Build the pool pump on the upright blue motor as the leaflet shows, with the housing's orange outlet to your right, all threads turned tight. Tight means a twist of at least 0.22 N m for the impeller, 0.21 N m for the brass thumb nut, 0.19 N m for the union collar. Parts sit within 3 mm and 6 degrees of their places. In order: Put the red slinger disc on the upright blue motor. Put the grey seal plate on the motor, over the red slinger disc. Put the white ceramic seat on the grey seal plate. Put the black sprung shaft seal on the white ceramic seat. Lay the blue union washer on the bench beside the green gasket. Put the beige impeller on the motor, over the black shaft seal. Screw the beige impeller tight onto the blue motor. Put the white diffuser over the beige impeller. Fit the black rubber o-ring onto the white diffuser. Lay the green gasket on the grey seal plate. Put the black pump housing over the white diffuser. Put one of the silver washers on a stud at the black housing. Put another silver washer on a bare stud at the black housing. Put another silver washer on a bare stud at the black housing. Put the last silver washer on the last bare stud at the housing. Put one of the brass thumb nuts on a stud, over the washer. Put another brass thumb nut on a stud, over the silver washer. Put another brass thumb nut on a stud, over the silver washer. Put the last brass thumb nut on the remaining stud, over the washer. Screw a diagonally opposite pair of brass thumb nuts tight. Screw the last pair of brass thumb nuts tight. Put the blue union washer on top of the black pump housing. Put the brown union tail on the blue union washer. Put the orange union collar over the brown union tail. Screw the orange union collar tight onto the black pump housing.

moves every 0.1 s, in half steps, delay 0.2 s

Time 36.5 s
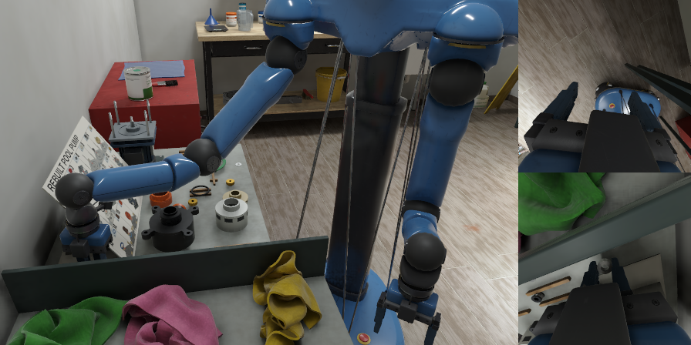C530 R402665425496600497400496504026e464622479 L579689394496599489414502551094e610657470

R496412496487500515500
R496434496491500511500
R498464498
R500488500498500502500
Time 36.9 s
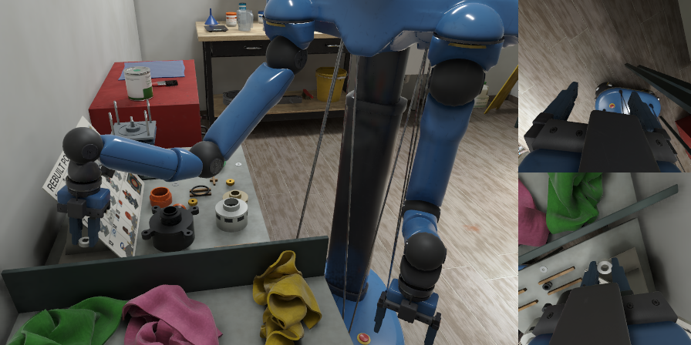C530 R401644425484598486401484505026e464623480 L579689394496599489414502551094e610657470

R500500500
hold
hold
hold
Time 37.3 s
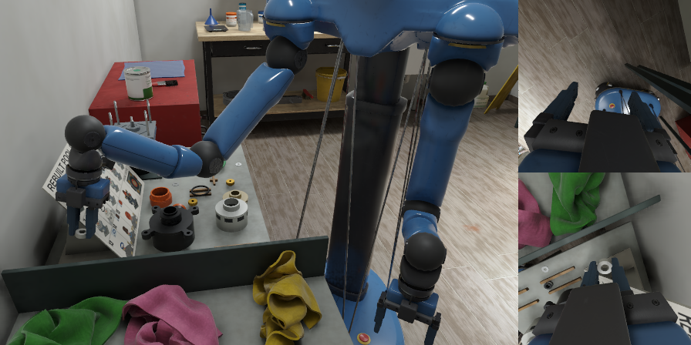C530 R401641425482597484402483505026e464623480 L579689394496599489414502551094e610657470

R500496500 L500496500
R500490500e500490500 L500490500e500492500
R500478500e500478500 L500480500e500480502
R500468500e500468500 L500468500e500468502
R500460502e500462500 L500460502e500462502
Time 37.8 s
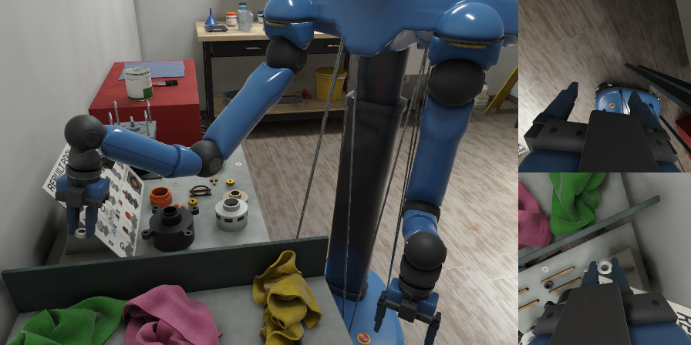C530 R401639425482597484402483505026e464620480 L579687394496599489414502551094e610655470

R500452502e498456498 L500452500e500460500
R500448500e498454498 L500448500e498460498
R502454500e498456498 L500454500e500460498
R502460500e500460500 L500460500e500460500
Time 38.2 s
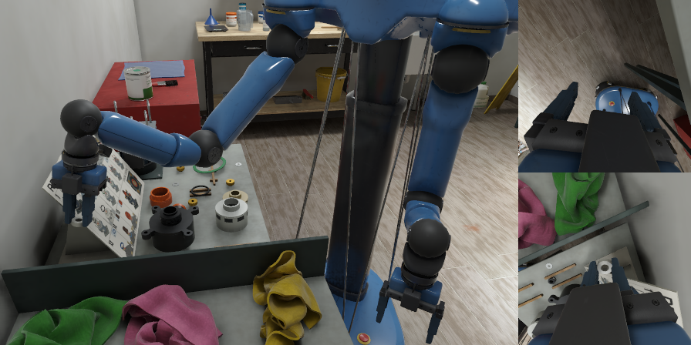C530 R401630425482597484402483505026e464611479 L579678394496599489414502551094e610647470

R500460500e500460500 L502460500e500460502
R500458500e500458500 L502458500e500460500
R500462502e500460500 L500460500e500460502
R500462502e500460500 L500460500e500460502
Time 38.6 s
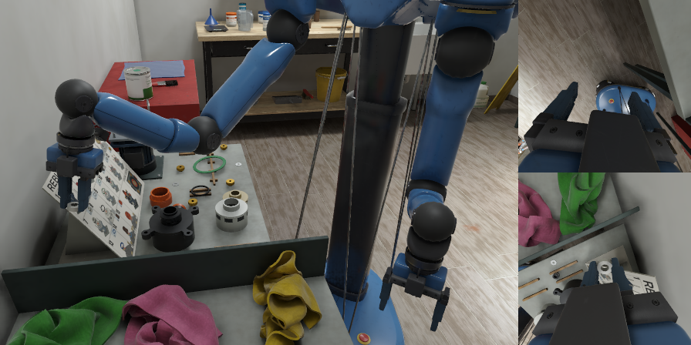C530 R401619425482597484402483505026e464602479 L579667394496599489414502551094e610638469

R500458500e500460500 L500458500e500460502
R500460500e500460500 L500460500e500460502
R502460500e500460500 L500462500e500460502
R502460500e500460500 L500460502e500460502
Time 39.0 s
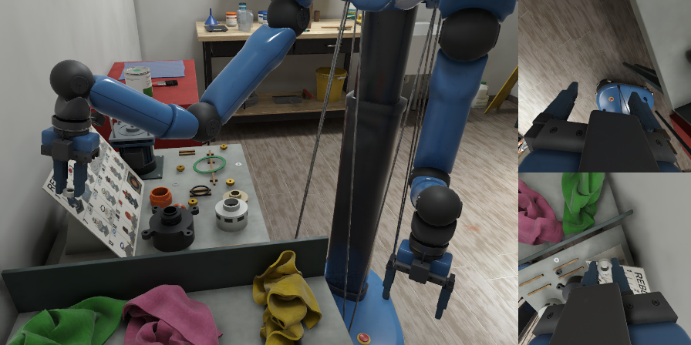C530 R401611425482597484402483505026e464593479 L579659394496599489414502551094e610628469

R500458500e500460500 L500460502e500460502
R500458500e500458500 L500458500e500460500
R500458500e500458500 L500458500e500460500
R500460500e500460500 L500460500e500460502
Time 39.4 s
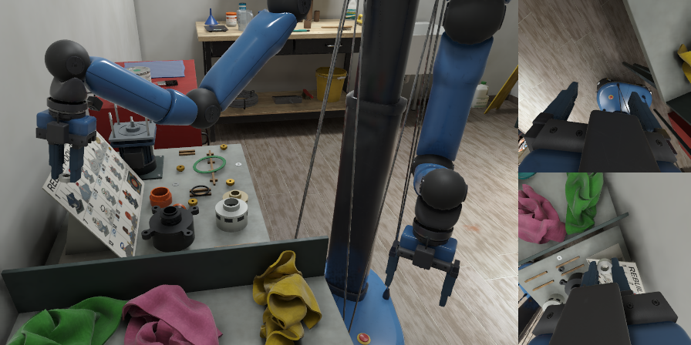C530 R401601425482597484402483505026e464584479 L579649394496599489414502551094e610619470

R500462502e500462500 L500462500e500460502
R500462502e500462500 L500462500e500460502
R500464500e502462502 L500464500e502460504
R500472500e502466502 L500474500e502462506
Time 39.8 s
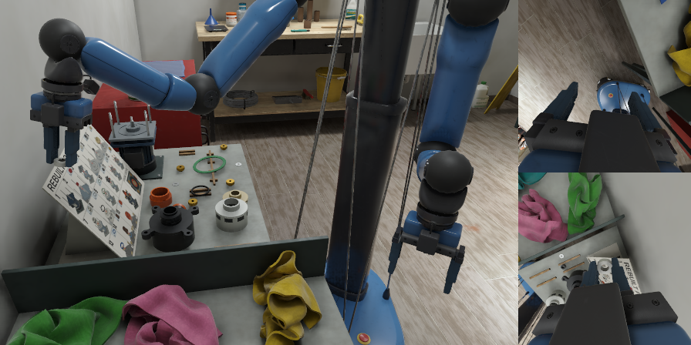C530 R401594425482597484402483505026e464575480 L579641394496599489414502551094e610610470

R502484500e502480502 L502484500e502476504
hold
L500498500
hold
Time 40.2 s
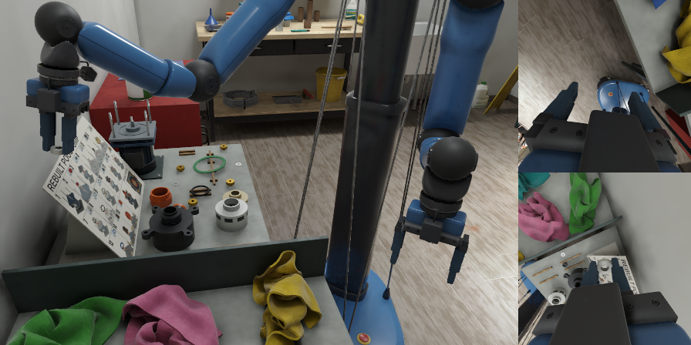C530 R401589425482597484402483505026e465570480 L579637394496599489414502551094e610605470

hold
hold
R496504530496500504500
R493512562492500508500
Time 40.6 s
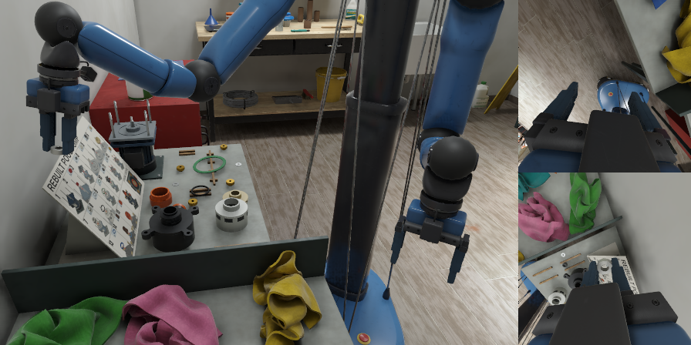C530 R401589425482597484402483505026e464570480 L579637394496599489414502551094e610605470

R491522591493502510500 L500498502
R488526609496502508500
R488528617498502506500
R488528619500502506500
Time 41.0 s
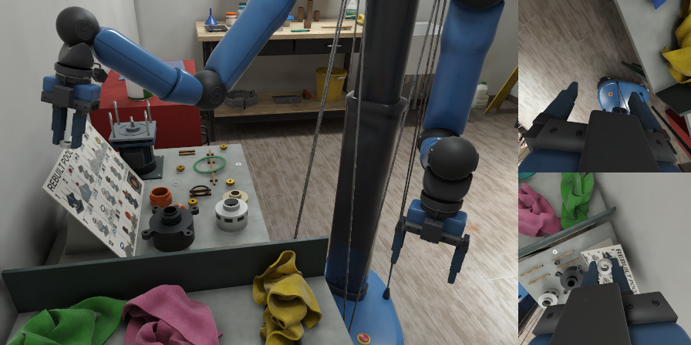C530 R399593443475595480403476507026e468582492 L579637394496599489414502551094e610605470

R490528621502502506500
R490528621504502506500
R490530621506502502500
R490530621508502498500
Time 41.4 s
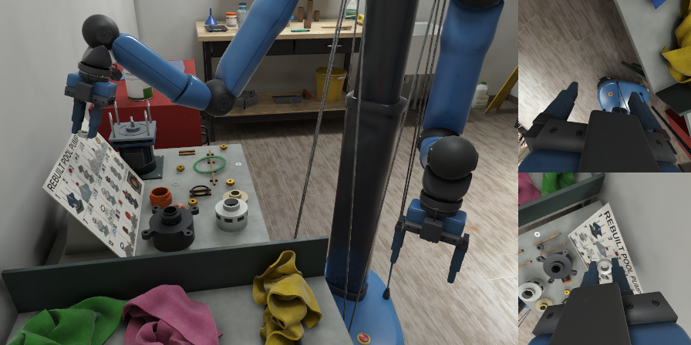C530 R397600470471594481404472508026e473591507 L579637394496599489414502551094e610605470

R490530623510504497500
R490530623510504497500
R490530621510502495500
R490528621510502495500
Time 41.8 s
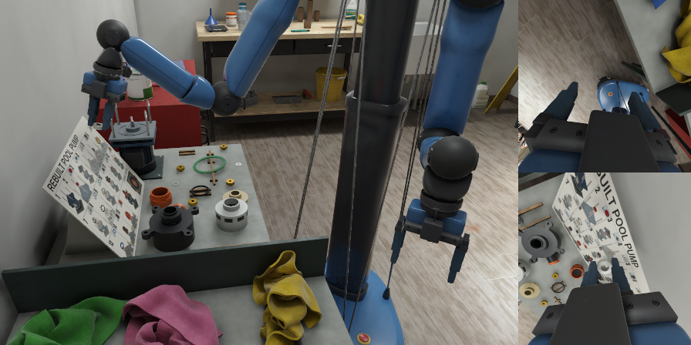C530 R394606497472595487404473509026e476594518 L579637394496599489414502551094e610605470

R492528623510502495500
R492530623510502493500
R492530623509504489500
R494530620509504485500
